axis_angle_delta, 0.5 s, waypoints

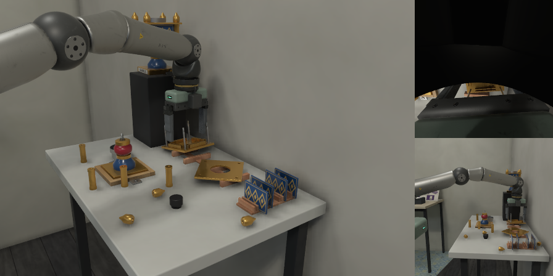R 726 218 51, -2 -2 -100, 99 13 -2, 104. Base. Camera 230 -583 357, 55 77 -32, 82 -57 1

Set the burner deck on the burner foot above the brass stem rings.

position: 0.1 -0.4 -1.8; rotation: -0.03 0.05 -1.00 0.1
base: 0.0 0.0 0.0
